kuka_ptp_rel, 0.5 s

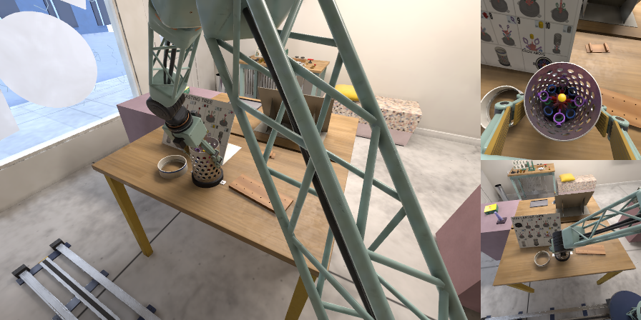R joints -34 37 100 -38 37 91, 805 378 111, 38 -19 -90, -45 -89 0, 124. Torso joints 56. Base. Camera 68 212 651, 80 1 -59, 2 -100 0

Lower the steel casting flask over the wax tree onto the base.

PTP_REL {A1 -0.05, A2 0.30, A3 0.03, A4 -0.25, A5 -0.23, A6 0.37}
GRIP(114.7)
